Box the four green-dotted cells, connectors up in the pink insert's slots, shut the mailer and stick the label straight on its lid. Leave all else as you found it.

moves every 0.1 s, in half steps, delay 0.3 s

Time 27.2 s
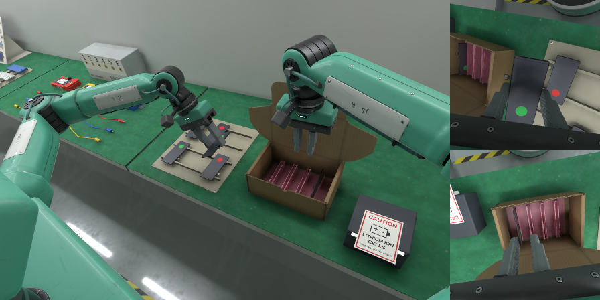C544 R530612365500600500414500551018e574567284 L482632393550581471429558540046e363601406

L597484460471500450500e547574501
L595486461471500450500
L592486463474500451500
L591486461475500452500
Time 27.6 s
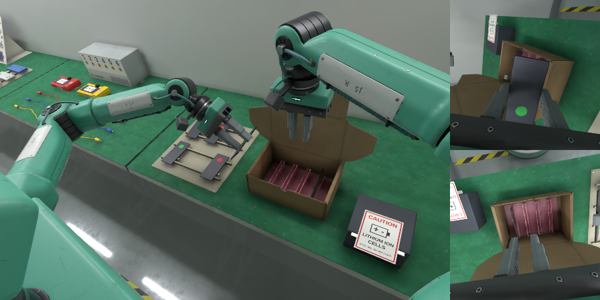C544 R529608366500600500414500551018e573565285 L503627385574551456456586525046e372613407

L586486461477500460500
L578490464482500469500
L561492469489498481500
L540496474e543520491
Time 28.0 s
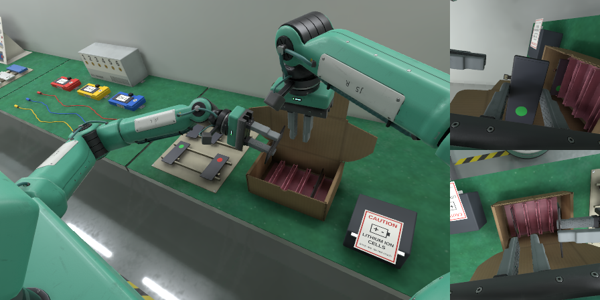C544 R529608366500600500414500551018e573565285 L523624377585513449489599507046e387635403

L520496483499500498500e523500500
hold
hold
hold
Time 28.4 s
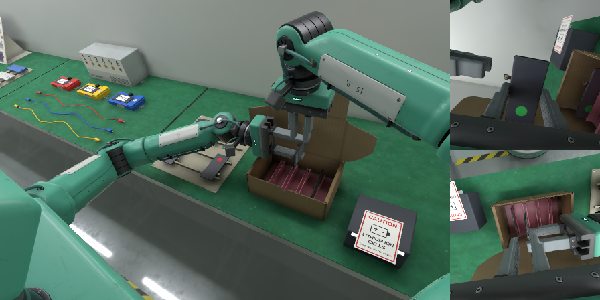C544 R529608365500600500414500551018e573565285 L534623371586500449500600500046e396642400

hold
R499506494
R497518490
R497532488503500501500
R497542488
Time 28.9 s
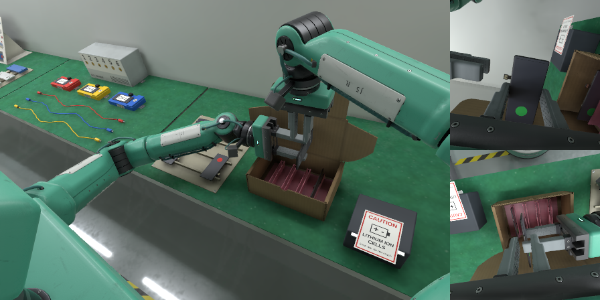C544 R529608365500600500414500551018e573565284 L535623371586500449500600500046e396641400

R498544489
R499538494
R498526497
R499514498
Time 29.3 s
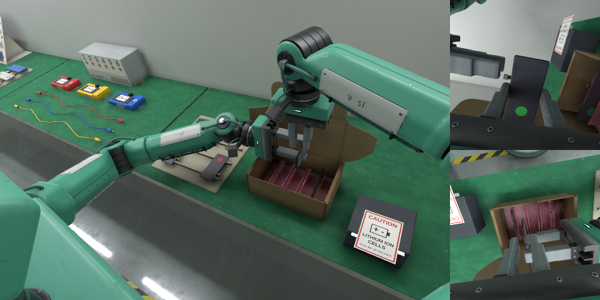C544 R529615363500600501414499551018e576570283 L535623371586500449500600500046e396641400

R499504498
R499500498500498500494
hold
R499498498500500500496
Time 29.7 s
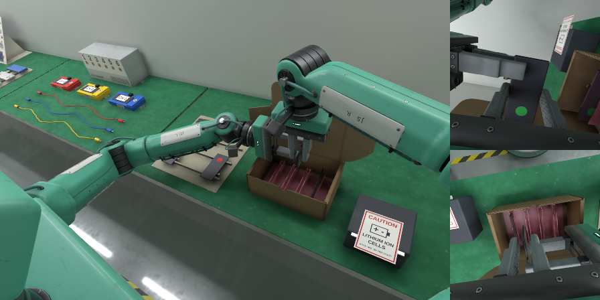C544 R529621363500600501414499551018e576572283 L535623371586500449500600500046e396641400

hold
R499498498500500500497
hold
L499498498500500500515
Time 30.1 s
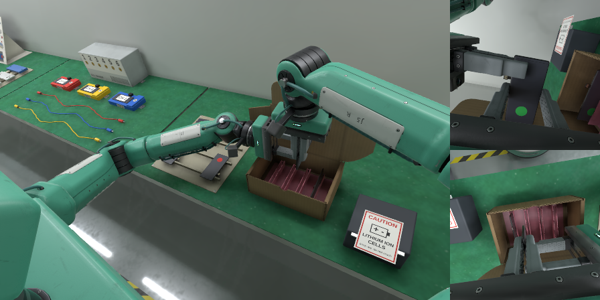C544 R529621363500600501414499551005e576572283 L535623371586500449500600500046e396641400

hold
hold
R499498498500500500504
L497498499
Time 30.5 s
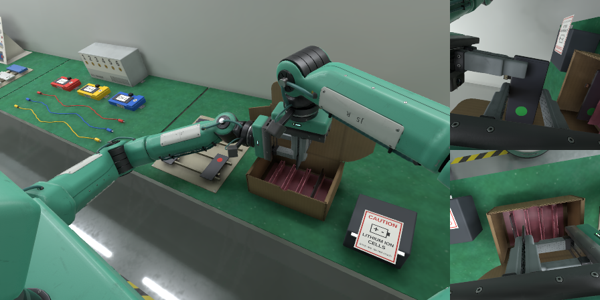C544 R529621363500600500414500551002e576572283 L535623371586500449500600500061e396641400

L487498505
L471500514
L446502527505500504500
R499502498502500499500 L423504535509500511500
R499514498505500497500 L405504539516500523500
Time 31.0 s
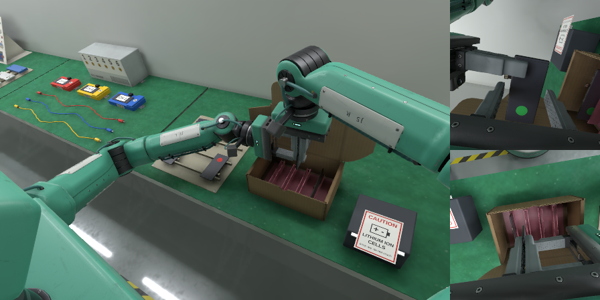C544 R529621363500600500414499551003e576572283 L532623373586500449500600500061e393642400

R500528500509500495500 L393510539521502536500e403404524
R501544502514502492500 L384512540526502545500e404388519
R500556504515502489500 L380514540531502549500
R500560504513500490500 L380518540532502551500
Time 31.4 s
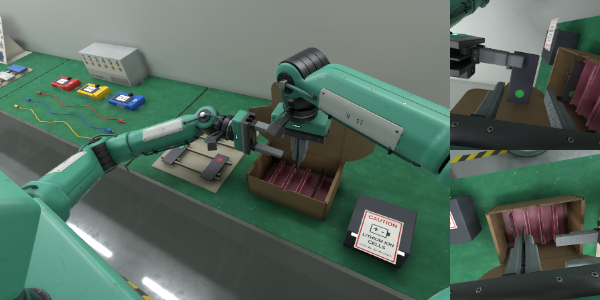C544 R529623364501600503414500551003e577573283 L516624380585514450488599508061e375629404

R499558503510500494500 L380524544532502551500
R502556499e502520503 L386532550531502549500
R501552497502500499500e502520503 L391540554529502550500
R501542497 L390546562530502552500
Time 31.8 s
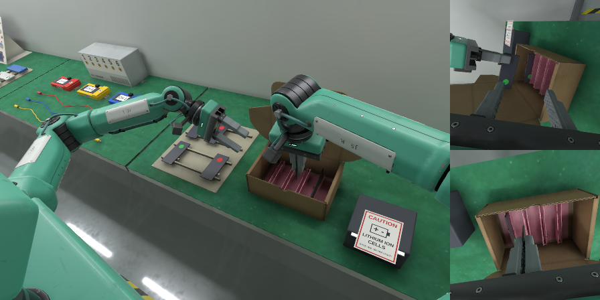C544 R529635365508599512414501552003e578578282 L490628389573553457455585528061e357610403

R501530497 L392550565532502551500
R501516497 L394550564532502551500e485474495
R501506497 L394548564532500551500
L398544564531500549500
